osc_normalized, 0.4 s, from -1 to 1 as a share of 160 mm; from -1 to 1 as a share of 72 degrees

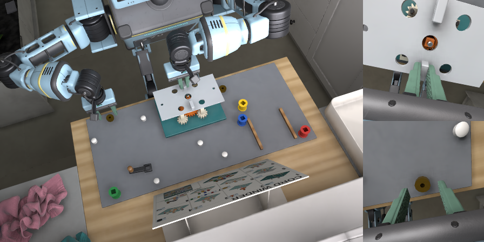R 372 -310 47, 1 1 -100, -1 -100 -1, 51. L 401 -5 130, 0 0 -100, 0 -100 0, 11. Base. Camera 1017 -133 1062, -45 7 -89, 30 95 -8

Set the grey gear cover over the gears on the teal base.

[0.000, 0.000, 0.000, 0.000, 0.000, 0.000, 0.08, -0.001, 0.001, -0.062, 0.000, 0.002, 0.000, 1.00, 0.000, 0.000, 0.000]
